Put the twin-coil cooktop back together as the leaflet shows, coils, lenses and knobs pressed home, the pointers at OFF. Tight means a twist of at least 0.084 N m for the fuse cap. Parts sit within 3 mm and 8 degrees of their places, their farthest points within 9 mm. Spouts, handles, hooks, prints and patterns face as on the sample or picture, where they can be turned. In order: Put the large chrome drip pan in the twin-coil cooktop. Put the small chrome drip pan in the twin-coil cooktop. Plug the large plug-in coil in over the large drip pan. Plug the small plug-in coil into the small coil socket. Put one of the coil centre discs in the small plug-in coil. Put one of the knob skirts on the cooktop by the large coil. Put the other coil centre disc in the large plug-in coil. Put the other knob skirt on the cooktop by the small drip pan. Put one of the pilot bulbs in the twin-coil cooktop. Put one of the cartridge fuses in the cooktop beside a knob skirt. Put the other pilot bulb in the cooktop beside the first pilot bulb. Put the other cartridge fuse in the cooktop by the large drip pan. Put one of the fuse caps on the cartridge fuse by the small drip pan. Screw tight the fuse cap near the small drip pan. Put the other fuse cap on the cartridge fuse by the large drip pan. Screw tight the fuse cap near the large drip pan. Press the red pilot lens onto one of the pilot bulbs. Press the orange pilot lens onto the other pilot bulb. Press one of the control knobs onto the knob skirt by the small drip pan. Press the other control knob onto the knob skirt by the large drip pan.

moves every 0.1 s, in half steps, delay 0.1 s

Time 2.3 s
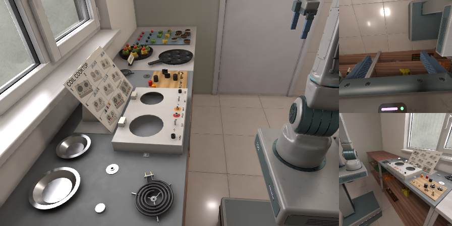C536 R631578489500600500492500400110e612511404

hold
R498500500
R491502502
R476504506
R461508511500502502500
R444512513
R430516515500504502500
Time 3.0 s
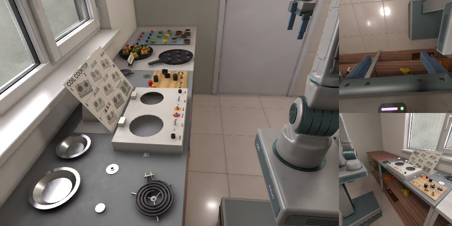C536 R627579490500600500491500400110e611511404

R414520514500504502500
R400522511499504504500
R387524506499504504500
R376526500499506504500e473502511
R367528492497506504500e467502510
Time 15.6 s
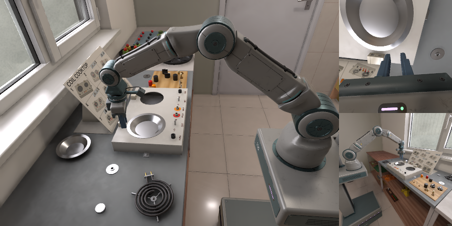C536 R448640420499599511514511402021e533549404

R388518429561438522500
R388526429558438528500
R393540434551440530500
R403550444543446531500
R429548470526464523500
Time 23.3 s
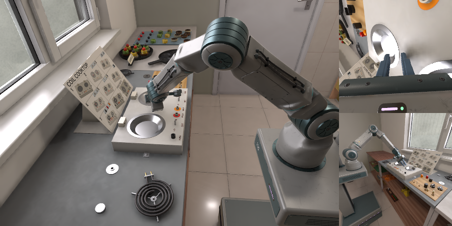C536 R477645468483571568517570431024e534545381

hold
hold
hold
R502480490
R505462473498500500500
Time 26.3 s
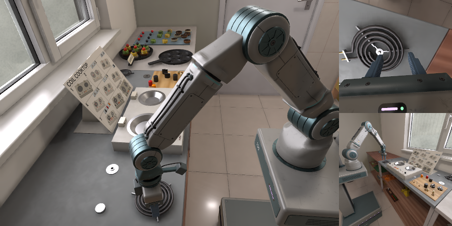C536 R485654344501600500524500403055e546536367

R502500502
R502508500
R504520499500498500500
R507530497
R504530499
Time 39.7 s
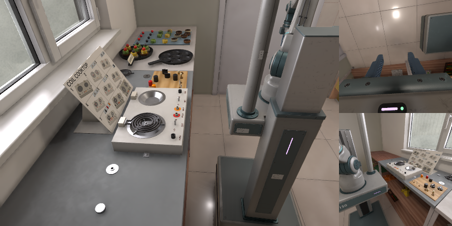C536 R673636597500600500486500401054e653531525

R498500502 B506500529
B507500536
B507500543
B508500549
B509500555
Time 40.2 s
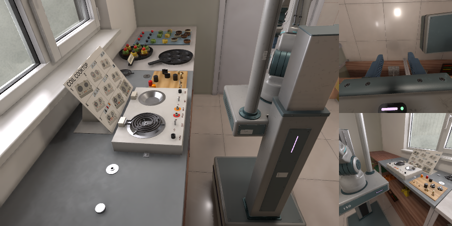C536 R655636606500600500498500400054e646531531

B511500560
R498500500 B512500566
B512500571
B513501577
B514501580
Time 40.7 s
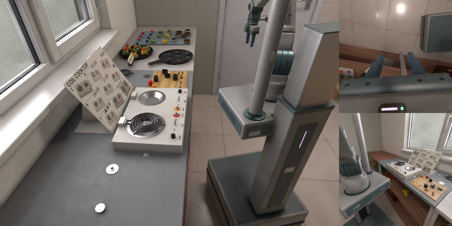C536 R621636616500600500521500402054e630531541

R498500502500498500500 B514501583
B514501585
B515501588
B516501590
B516501591
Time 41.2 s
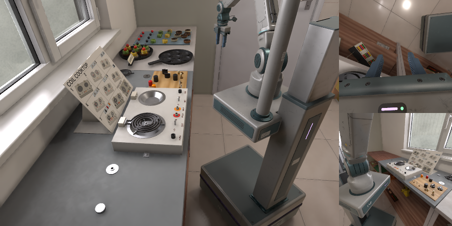C536 R574636617500600500550500413054e605531547

B515501591
B515501590
B515501589
B515501587
B515501585
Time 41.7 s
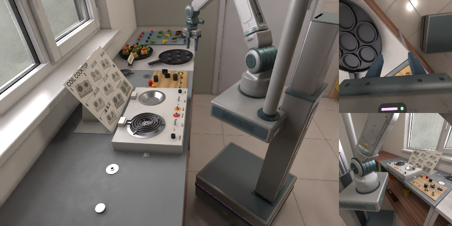C536 R526636602500600500574500433054e578531546

B515501582
B514501579
B513501575
R502500500 B512501570
B511501564
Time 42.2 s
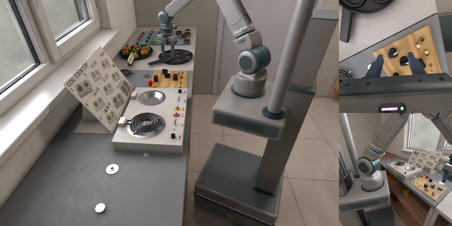C536 R490636577500600500590500457054e554531538

B510501559
B509501553
B508501546
B507501539
R502500502 B506501532
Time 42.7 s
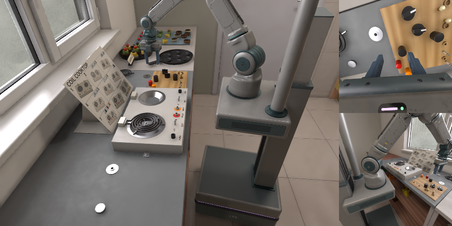C536 R469636555500600500597500475054e540531528

B505501526
R502500502500502500500 B504501519
B502501512
hold
R502498500
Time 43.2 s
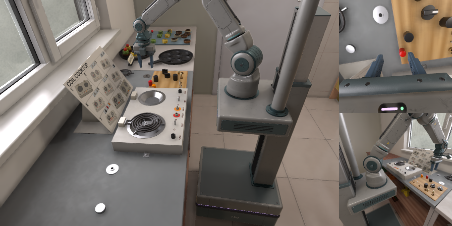C536 R463637545500600500598500482054e534531523

hold
hold
hold
R484506517500496500487 B500500500
R464516538500490500500
R439526561500482500500
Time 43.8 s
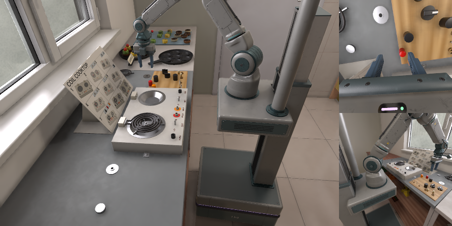C536 R462637546500600500599500483052e533532524

R424534577500478500500
R415538587500476500500
R413540591500474502500
R420536584502476502500
R428532573502480502500
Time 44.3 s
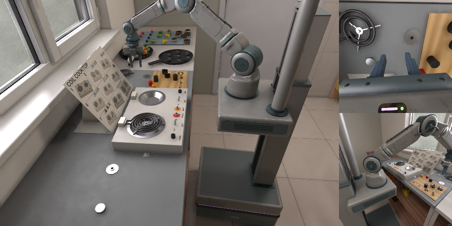C536 R442645566501600499600499502041e519554537

R442532556502484500500
R464538536500490500500
R482532517500494502500
hold
hold
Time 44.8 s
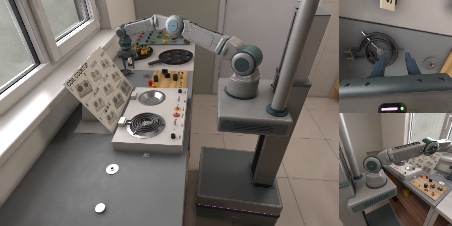C536 R430654579500600499599500515041e508580541

R500500500
hold
R498508500
R496522499
R496532499
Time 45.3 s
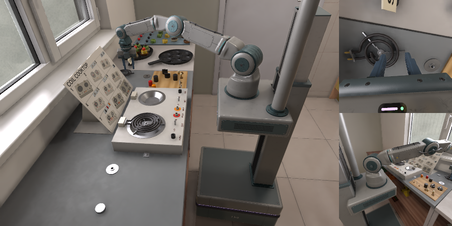C536 R430655579500600500599500515041e508581541

R498530502
R498522500
hold
R500502500502500500500
hold
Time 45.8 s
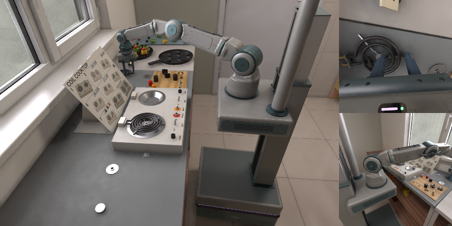C536 R429661579500600500599500515041e507585541

hold
hold
R500500500500500500460
hold
hold
hold
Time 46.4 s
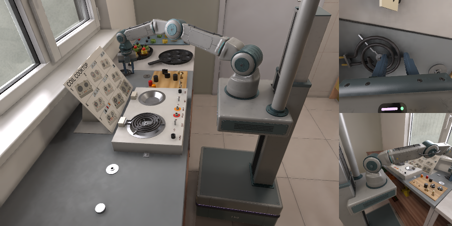C536 R429661579500600500599500515035e507584541

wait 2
R502476500
R508452500
R531426496500502500500
R558414493
R580408487500504500500
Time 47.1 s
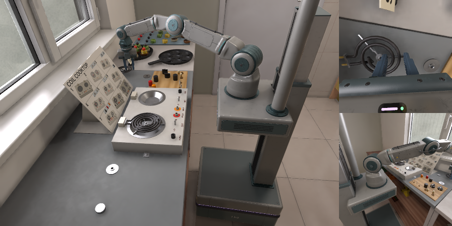C536 R432653579500600500599500515035e510576541

R586414476
R585430452498504500500
R581444430498506500500
R573460408500508500500
R562474394500508500500
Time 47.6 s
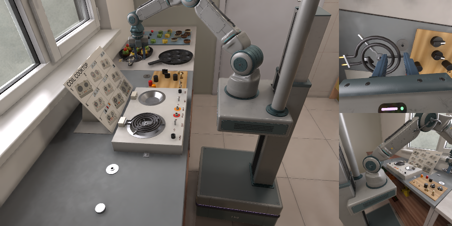C536 R453633569500600500599500511035e529543536

R553488386500508500500
R548494383498508500500
R546498383498508500500
R544498382500508500500
R544500382500508498500
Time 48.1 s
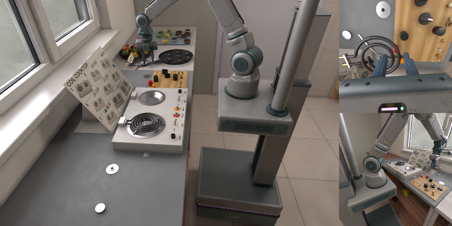C536 R468630540500600500600500503035e541526520

R544502382500508500500
R543506384498508500500
R543508384498508500500
R543516384500508500500
R543526388500508500500
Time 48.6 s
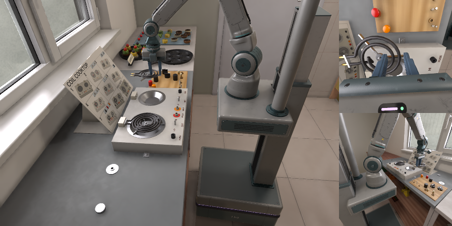C536 R479631509500600501600500496035e549518506

R538540400500508500500
R531552416498506500500
R519554447
R509544475
R503526495
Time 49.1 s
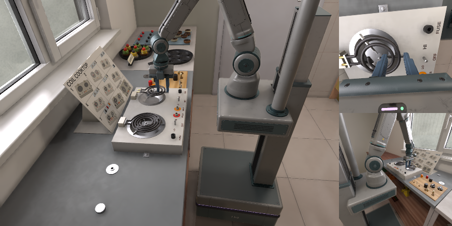C536 R488642486501600501600500490035e546518498

hold
hold
hold
R494504501
R487508502500498502500
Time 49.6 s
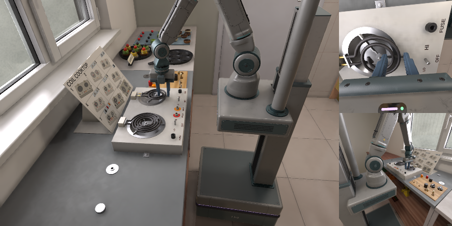C536 R489646485500600500600500490035e544519498

R484506501
R485500501
R492498500
hold
hold
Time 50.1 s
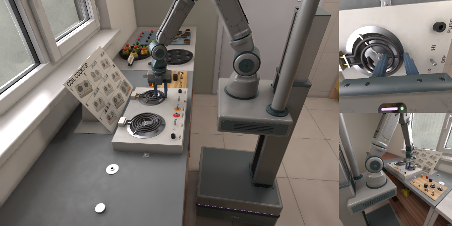C536 R486647485500600500600500491035e541521499

hold
R489498502
R479498502
R475500503
R479500502
R483498503
R483498503
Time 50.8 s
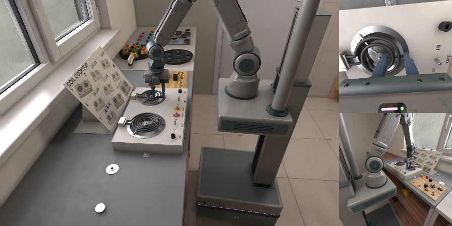C536 R483647485500600500600500491035e539522499

hold
hold
R494498501
R502498500
R504498501
hold
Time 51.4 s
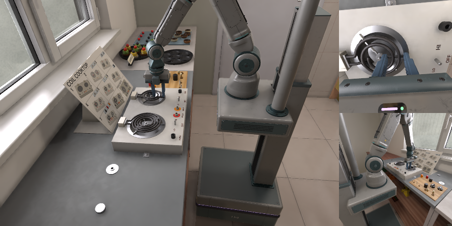C536 R483647485500600500600500491035e539522499

hold
R502500500502500500510
R500500500502500500505
hold
hold
hold
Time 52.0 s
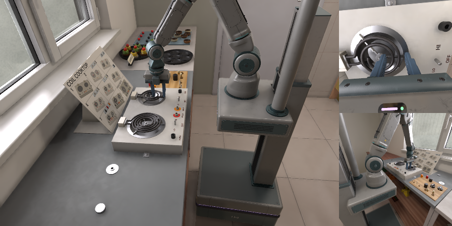C536 R483647485500600501600500491040e539522499

hold
hold
R496480507
R487462522498502502504
R469462555496506501500
R450478586494510499500
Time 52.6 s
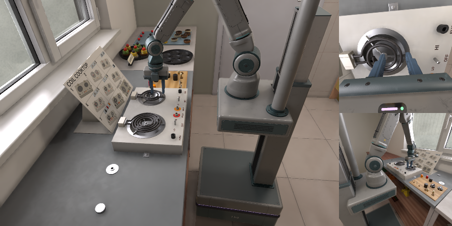C536 R481642488499600500600501490044e542521500

R438492606494512499500
R437496610494512501500
R437496610493514503500
R437498610493514503500
R435502610494512501500
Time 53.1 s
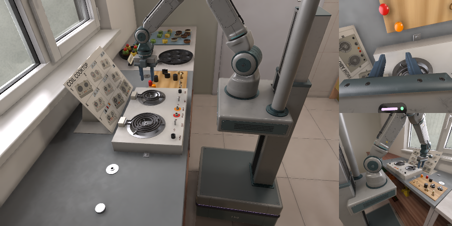C536 R465640516499600494598500479044e536526513

R432504607496512501500
R426508604495512503500
R420512596495512503500
R408522582495510503500
R398532561496510501500
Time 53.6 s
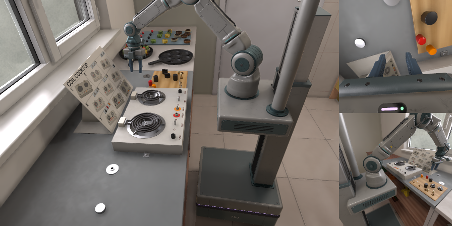C536 R446642543497599489595499468044e525541528

R393542538498506502500
R396548518500504502500
R427550506
R461544500
R486524499
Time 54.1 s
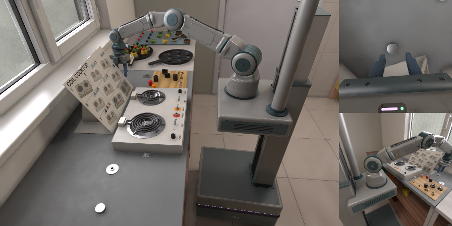C536 R423653551496599487593499464044e507570533

hold
hold
hold
hold
hold
R500514500
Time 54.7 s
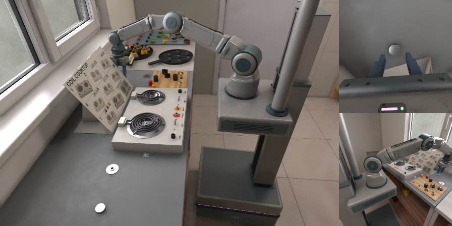C536 R422655551496599487593500464044e505573532

R500526500
R500532500
R500528500
R500516500
hold
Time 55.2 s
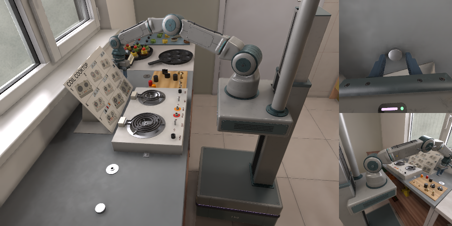C536 R422662551496599487593500464044e504576533

R500500500
R500500500498502502480
hold
R500498500500500500500
R500500500
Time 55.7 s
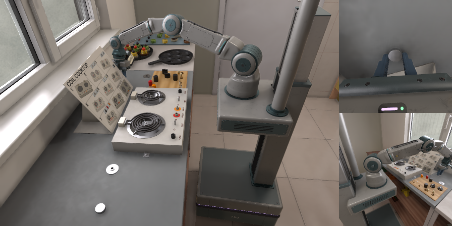C536 R422662551495599486593500464030e505576533

hold
hold
hold
hold
R506478499
R517454497500502500500
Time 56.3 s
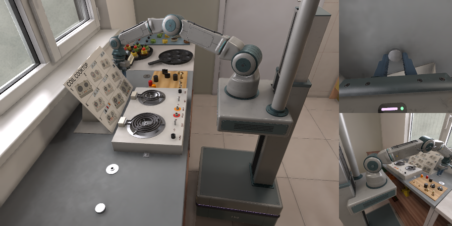C536 R422662551495599487593500464030e504577533

R548436495500508500500
R579434491500514500500
R596434476500522500500
R598440456500530500500
R589456432498540498500
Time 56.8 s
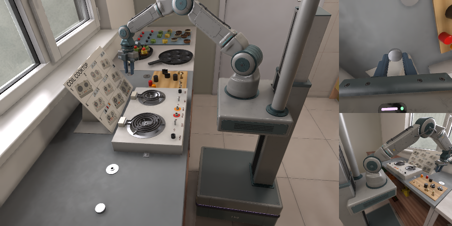C536 R438646547493599488588501452030e517553532

R579470412498550498500
R565484397498558498500
R559492389500560498500
R553498388500562498500
R549498387500562500500
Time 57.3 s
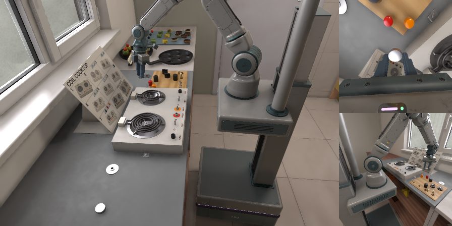C536 R457640522489599493555500417030e532530515

R549496385500562500500
R549496387498562500500
R546494391498560498500
R542496402500554498500
R530512432500538500500
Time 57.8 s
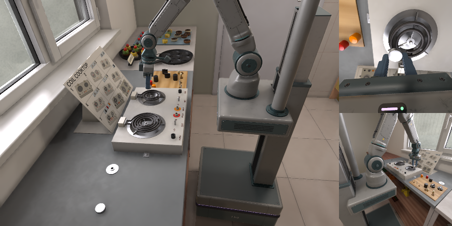C536 R470639493487599500503500400030e541520494

R517526467498520500500
R504522491498508500500
hold
hold
hold
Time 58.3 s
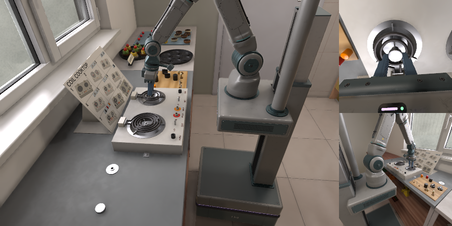C536 R473642486487599501489500401030e541520487

hold
R500500500
R500504500
R500508500
R500512500
R500512500
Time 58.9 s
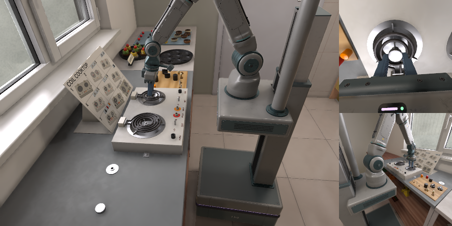C536 R473643486486599501489500401030e541520487

R500508500
hold
hold
R500502500500500500510
R500500500
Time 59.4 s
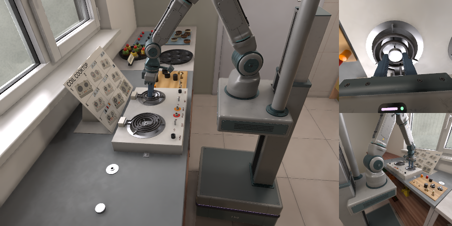C536 R473645486486599501489500401030e540521487

hold
hold
R500496500
R500488500
R500486500
R496492501
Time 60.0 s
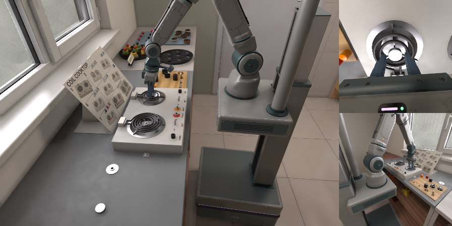C536 R473644486486599501489500401040e540521487

hold
hold
R500500500
R500500500500500500473
hold
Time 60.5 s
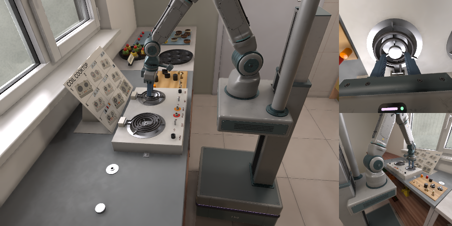C536 R472643486486599501489500401040e540521487

hold
hold
R500504500
R500508500
R500512500
